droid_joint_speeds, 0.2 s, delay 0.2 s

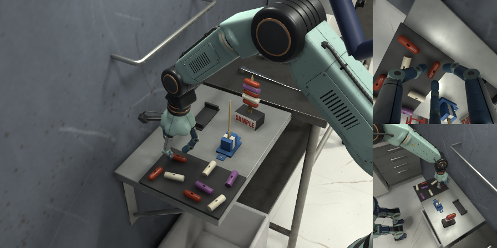R joints 2 38 90 3 36 72, 567 -14 866, 14 2 -99, 24 -97 1, 38, tips 0 -27 147, 24 13 147, -24 14 147. Torso joints 263. Base. Camera -53 632 1718, 50 -57 -65, -77 -64 -4

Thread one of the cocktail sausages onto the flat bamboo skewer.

[0.00, 0.06, -0.10, -0.05, 0.15, 0.04, 0.73, 0.000, 0.000, 0.000, 0.000, 0.000, 0.000, 0.000, 0.000, 0.000, 0.000, 0.000, 0.000, 0.00]
